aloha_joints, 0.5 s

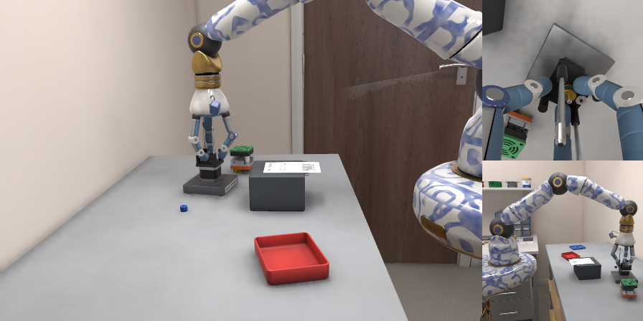R joints 33 48 -6 68 5 65 -6, 527 -340 87, -1 1 -100, 84 -54 -1, 27, tips 0 -21 147, 18 11 147, -19 11 147. Torso joints 509. Base. Camera 699 593 322, -24 -94 -26, -97 26 -4
[0.573, 0.836, -0.106, 1.193, 0.093, 1.128, -0.109, 0.19, 0.000, -0.021, 0.147, 0.018, 0.011, 0.147, -0.019, 0.011, 0.147, 0.509, 0.000, 0.000, 0.000]

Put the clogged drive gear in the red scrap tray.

[0.573, 0.840, -0.105, 1.205, 0.094, 1.110, -0.110, 0.16, 0.000, -0.018, 0.147, 0.016, 0.010, 0.147, -0.017, 0.009, 0.146, 0.509, 0.000, 0.000, 0.000]
